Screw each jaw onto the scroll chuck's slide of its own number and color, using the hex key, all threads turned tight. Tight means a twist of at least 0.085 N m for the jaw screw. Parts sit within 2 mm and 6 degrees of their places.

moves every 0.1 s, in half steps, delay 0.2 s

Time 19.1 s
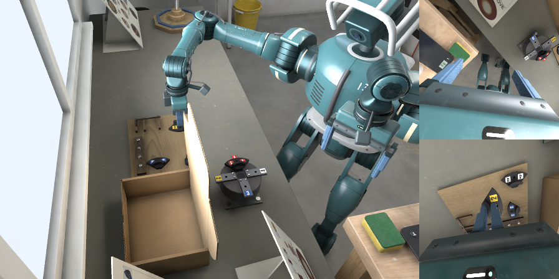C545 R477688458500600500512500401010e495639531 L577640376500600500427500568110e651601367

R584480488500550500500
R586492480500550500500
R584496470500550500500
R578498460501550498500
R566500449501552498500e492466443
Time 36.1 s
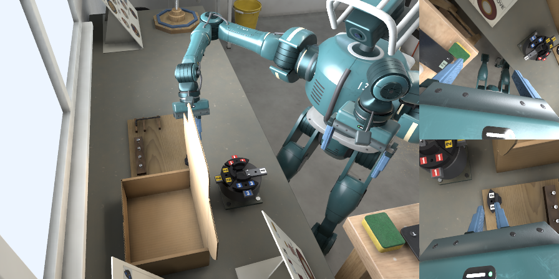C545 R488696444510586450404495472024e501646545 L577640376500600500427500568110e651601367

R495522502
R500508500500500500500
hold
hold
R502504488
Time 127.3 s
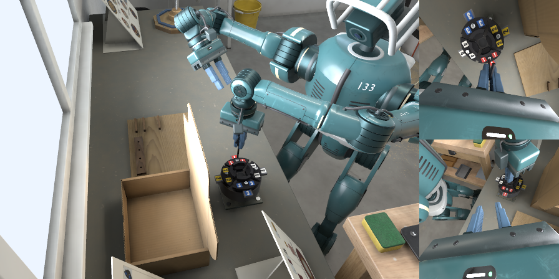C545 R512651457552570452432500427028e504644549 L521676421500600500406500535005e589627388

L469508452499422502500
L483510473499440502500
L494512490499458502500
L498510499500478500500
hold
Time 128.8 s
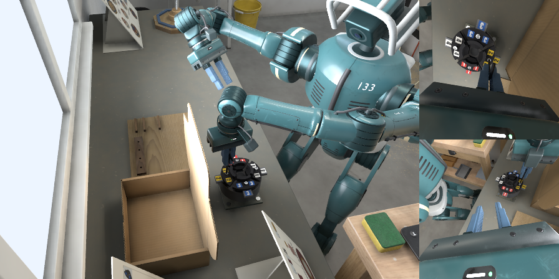C545 R512651457552570452432500427028e504644549 L513680408500600500404500472005e586630390

L499502502500598500500
L499502502501598498500
L499502502501598498500
L499502502500598500500
L499502502500598500500
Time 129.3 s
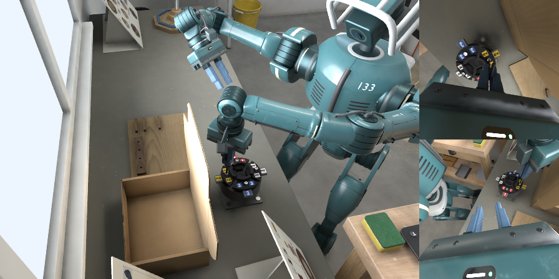C545 R512651457552570452432500427028e504644549 L513680408500600500414500550005e586632390

L499502502500592500500
L499502502500556500500
L499502502500520500500
hold
hold
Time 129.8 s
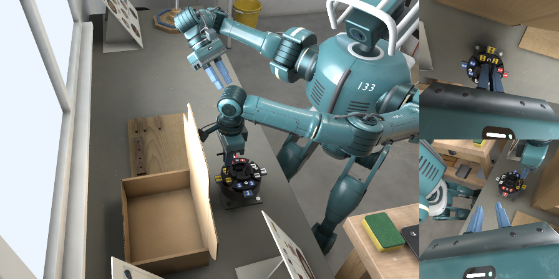C545 R512651457552570452432500427028e504644549 L513680408500600499476500597005e585633390

L500490500502496501500
L500480500502486501500
L500482500500458500500
L500492500500430500500
L500498500500414500500e501488503
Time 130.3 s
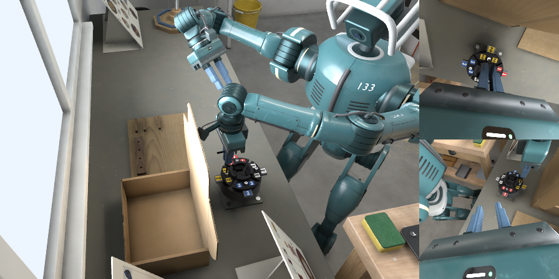C545 R512651457552570452432500427028e504644549 L513678408500600500468500595005e586632390

L500500500500408500500
L500500500499404502500
L499500497499406502500
L499500497500404500500
L500500500502404501500
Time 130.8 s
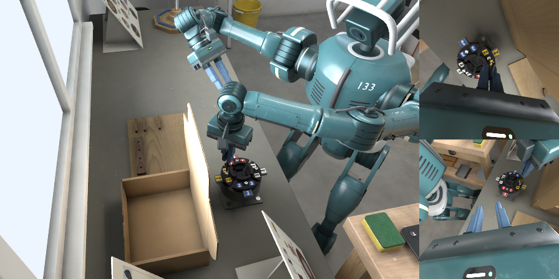C545 R512651457552570452432500427028e504644549 L513677408500600500412500548005e586630391

L502500501499406502500
L501500498499406502500
L500500500500404500500
L500500500500412500500
L500500500500446500500
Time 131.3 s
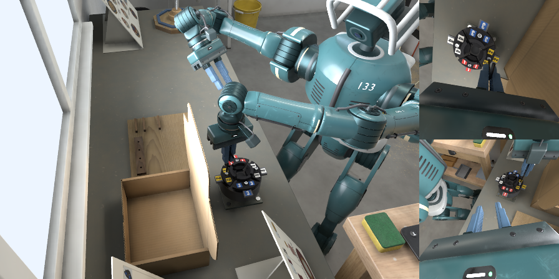C545 R512651457552570452432500427028e504644549 L513677408500600500408499461005e586628391

L501500498500480500500
hold
hold
L499506502
L501512503
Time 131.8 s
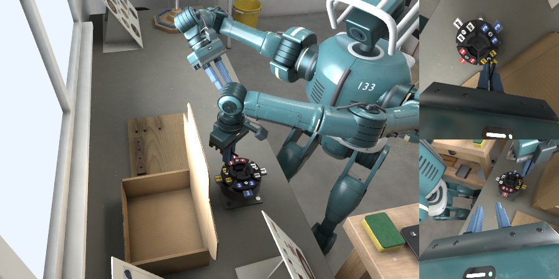C545 R512651457552570452432500427028e504644549 L513677408500600500433500426005e586628391

L502516501
L500512500500506500500
L500508500500536500500
L500504500500568500500
L500502500501586498500
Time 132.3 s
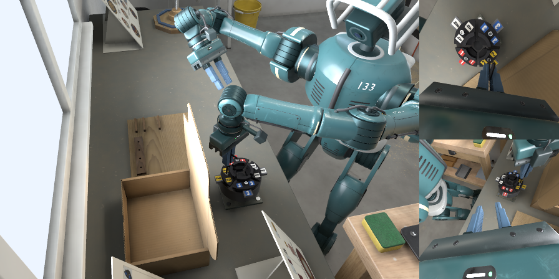C545 R512651457552570452432500427028e504644549 L513680408500600500429500430005e586629391

L500502500501594498500
L500502500501596498500
L500502500500596500500
L500502500500596500500
L500502500501596498500
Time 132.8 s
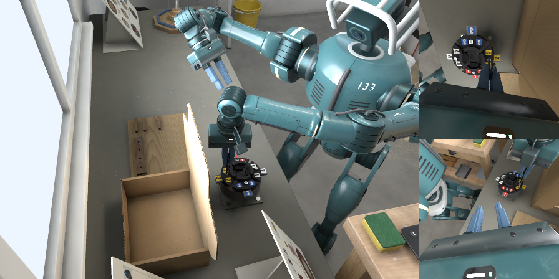C545 R512651457552570452432500427028e504644549 L513680408500600500400500498005e586631390

L499502502501598498500
L499502502500598500500
L501502503500596500500
L501502503500590500500
L499502502501556498500
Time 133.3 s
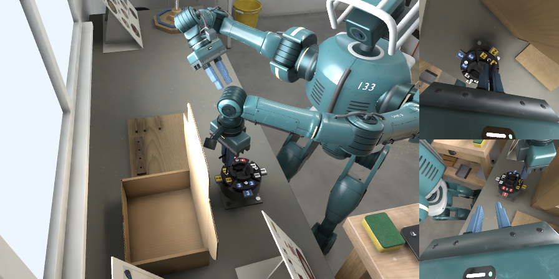C545 R512651457552570452432500427028e504644549 L513680408500600500446500584005e586633390

hold
hold
hold
L502490501500496500500
L502480501500486500500
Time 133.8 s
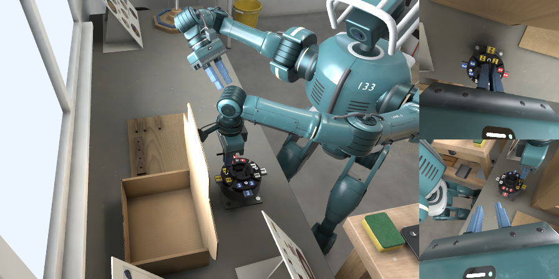C545 R512651457552570452432500427028e504644549 L513680408500600500477500597005e585633390

L500482500502458501500
L499494502502430501500
L498500499500414500500e503488504
L498500499499406502500
L500498500499406502500
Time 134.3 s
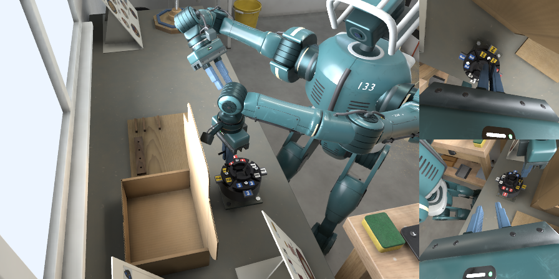C545 R512651457552570452432500427028e504644549 L513678408500600500449500586005e586632390

L501500498500404500500
L501500498500404500500
L500500500500404500500
L500500500500406500500
L500500500499406502500
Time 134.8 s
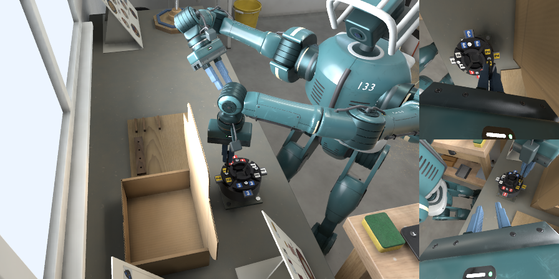C545 R512651457552570452432500427028e504644549 L513678408500600500400500504005e586629391

L501500498499404502500
L503500499500410500500
L500500500500446500500
hold
L500500500500498500500
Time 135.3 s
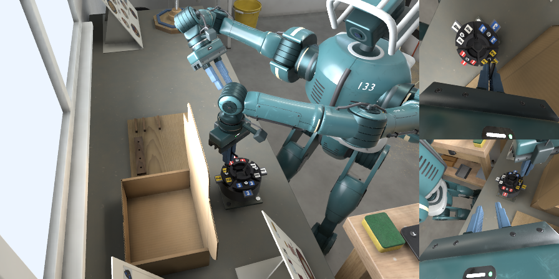C545 R512651457552570452432500427028e504644549 L513678408500600500427500432005e586628391

hold
hold
L500506500
L500512500
L500514500
L500510500500504500500
